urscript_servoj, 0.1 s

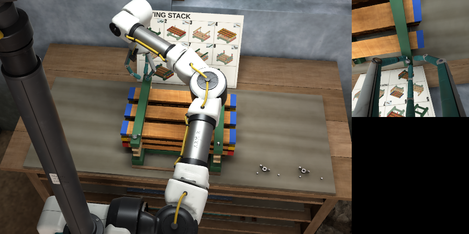R joints 108 13 -95 69 103 -92 5, 703 -14 178, -1 0 -100, 63 78 0, 24, tips 0 -19 200, 15 9 199, -16 10 199. Torso joints 282. Base. Camera -296 -253 1302, 59 7 -81, 10 -99 -1
servoj([1.8894, 0.2218, -1.6646, 1.2120, 1.7941, -1.6064, 0.0933])
rq_move(220)
set_thumb([0.000, -0.019, 0.200])
set_index([0.015, 0.009, 0.199])
set_middle([-0.016, 0.010, 0.199])
set_torso([0.282])
set_base([0.000, 0.000, 0.0000])

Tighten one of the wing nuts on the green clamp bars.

servoj([1.8880, 0.2217, -1.6629, 1.2101, 1.7937, -1.6074, 0.0830])
rq_move(218)
set_thumb([0.000, -0.008, 0.196])
set_index([0.018, 0.011, 0.199])
set_middle([-0.031, -0.005, 0.198])
set_base([0.000, 0.000, 0.0002])
